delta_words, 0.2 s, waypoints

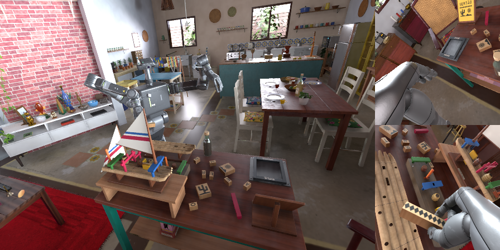R -346 523 1091, 2 100 9, 39 7 -92, 6, tips 15 31 124, 16 59 125, 6 45 63, -11 43 56, -22 42 51. L 146 366 1267, 0 100 0, -63 0 78, 96, tips 15 12 123, 21 -106 124, 4 -106 125, -13 -107 122, -28 -104 102. Base. Camera 1710, -4 45 89, 100 10 0

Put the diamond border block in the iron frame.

R right 1 close 6t503513496i502488496m500499500r500499500l501499500 L right 1 down 1 B531522498
